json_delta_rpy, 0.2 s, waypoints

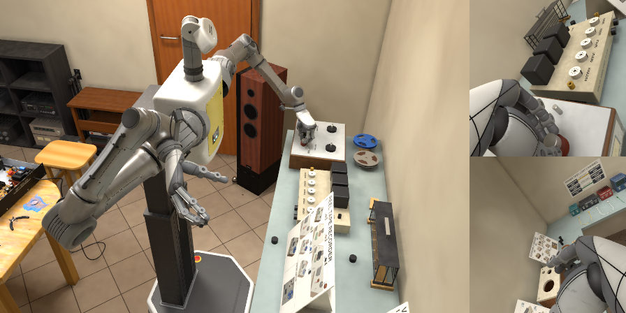R 257 -530 670, 92 -9 -39, -16 -97 -16, 104, tips 9 -10 133, 25 112 135, 7 113 135, -11 113 131. L 432 509 140, 0 1 -100, -76 65 1, 13, tips 16 -34 134, 25 -64 135, 6 -63 135, -11 -45 61. Base. Camera 452 -1178 1305, -17 77 -61, 98 21 -1

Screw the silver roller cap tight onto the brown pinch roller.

{"right": {"position": {"x": 0.5, "y": -0.4, "z": -0.3}, "rotation": {"roll": 0.1, "pitch": 0.1, "yaw": -0.1}, "thumb": {"thumb_x": 0.0, "thumb_y": 0.1, "thumb_z": 0.0}}, "left": {"position": {"x": 0.8, "y": 0.2, "z": 1.2}, "rotation": {"roll": -0.5, "pitch": -0.2, "yaw": -27.0}, "grip": 0.00, "thumb": {"thumb_x": -0.1, "thumb_y": -16.6, "thumb_z": -5.0}, "index": {"index_x": -1.3, "index_y": 7.7, "index_z": -2.4}, "middle": {"middle_x": -0.2, "middle_y": 8.2, "middle_z": -3.4}, "ring": {"ring_x": 0.0, "ring_y": -2.0, "ring_z": -1.0}}}
